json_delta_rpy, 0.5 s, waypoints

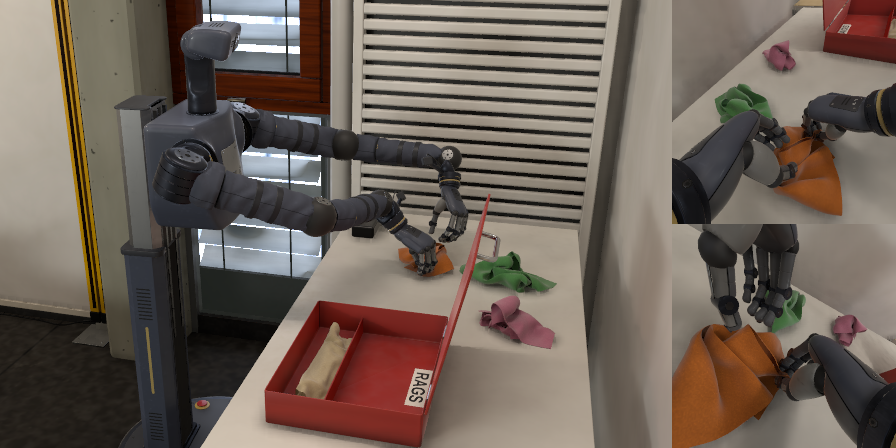R 602 170 819, 12 11 -99, 95 -30 9, 0, tips 15 41 123, 21 54 125, 4 54 124, -13 49 122, -28 51 109. L 633 244 890, -40 -20 -89, -69 71 15, 31, tips 15 -23 124, 21 -69 125, 4 -70 125, -12 -70 122, -28 -72 109. Base. Camera 701 -1811 1747, -16 91 -38, 98 17 0

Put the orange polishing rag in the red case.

{"right": {"position": {"x": 0.2, "y": -0.2, "z": -0.2}, "thumb": {"thumb_x": 2.0, "thumb_y": 17.1, "thumb_z": -6.9}, "index": {"index_x": -0.9, "index_y": -10.7, "index_z": -4.2}, "middle": {"middle_x": 0.4, "middle_y": -3.9, "middle_z": -2.0}, "ring": {"ring_x": 0.0, "ring_y": -0.1, "ring_z": 0.0}, "little": {"little_x": 0.1, "little_y": 0.0, "little_z": 0.0}}, "left": {"position": {"x": 9.9, "y": -10.4, "z": -32.8}, "rotation": {"roll": 0.0, "pitch": 0.1, "yaw": 0.0}, "grip": 0.30, "thumb": {"thumb_x": 0.6, "thumb_y": -1.6, "thumb_z": 0.6}, "index": {"index_x": 0.0, "index_y": 1.1, "index_z": -0.1}, "middle": {"middle_x": 0.0, "middle_y": 0.5, "middle_z": 0.5}, "ring": {"ring_x": 0.0, "ring_y": 0.6, "ring_z": 0.0}, "little": {"little_x": 0.1, "little_y": 0.6, "little_z": 0.0}}}
